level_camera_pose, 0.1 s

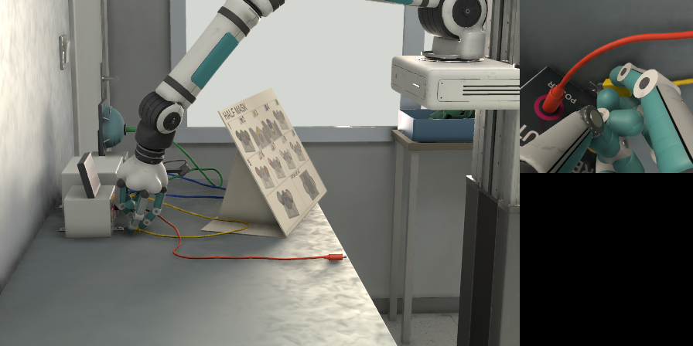R -268 490 1725, -30 93 20, -30 11 -95, 27, tips 0 31 91, 20 -8 151, 11 19 151, 8 -8 129, 18 4 106. Base. Camera 515, 0 22 98, 100 -1 0
R433623681470593520470511405027t500500500i500500500m500500500r500500500l500500500 B500500500

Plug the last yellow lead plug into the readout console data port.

R433623681470593520470511405026t500496510i496510497m501489497r504492490l503503491
